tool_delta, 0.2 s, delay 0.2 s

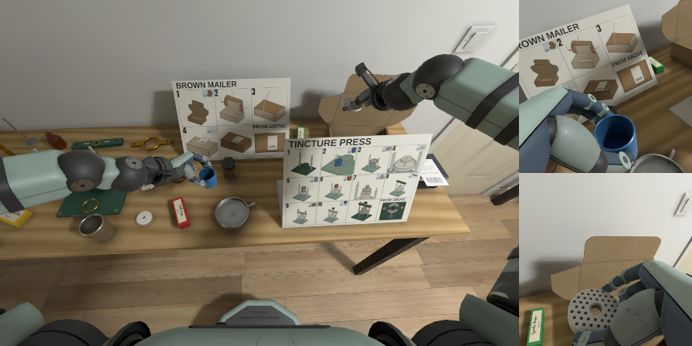R 270 385 529, -43 80 42, 71 1 71, 36, tips 13 5 104, 13 71 105, 5 38 53, -8 36 47. L -143 480 340, 58 82 -1, -1 -1 -100, 39, tips 13 -13 104, 20 -64 105, 5 -64 106, -8 -35 50. Base. Head 0 54. Camera 692, 0 81 59, 100 0 0

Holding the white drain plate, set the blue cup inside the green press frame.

R499502501500500500484t501512499i501489499m500500500r500500500 L501499501500500500485t500494500i501502500m500504499r500500500 B471501535 E500499
